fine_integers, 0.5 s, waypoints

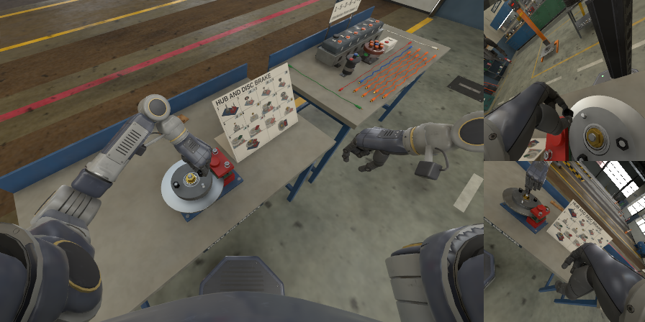R 378 -308 313, 0 0 -100, 71 71 0, 16, tips 15 25 124, 15 69 125, 6 44 74, -10 40 66, -22 39 59. L 411 139 205, 0 0 -100, 50 86 0, 5, tips 15 -33 124, 15 -62 125, 6 -45 62, -10 -43 56, -22 -42 51. Base. Head 0 57. Camera 97 1 756, 54 0 -84, 0 -100 0
37768,-30811,31283,12006,29015,-34,1643,1462,2465,12400,1532,6856,12543,637,4362,7420,-975,4038,6568,-2168,3886,5943,41068,13892,20531,8165,30291,24,512,1504,-3344,12378,1537,-6165,12522,647,-4547,6238,-1018,-4256,5587,-2200,-4187,5051,0,0,0,17,9994

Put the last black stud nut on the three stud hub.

38257,-30974,31078,12038,29039,-88,1633,1474,2455,12400,1536,6929,12516,632,4368,7436,-987,4014,6541,-2102,3961,5861,41501,13745,20373,7998,30353,-7,0,1709,-5168,11719,1845,-4417,11803,640,-4470,6319,-1030,-4276,5574,-2140,-4142,5078,-1221,487,-6,12,9989
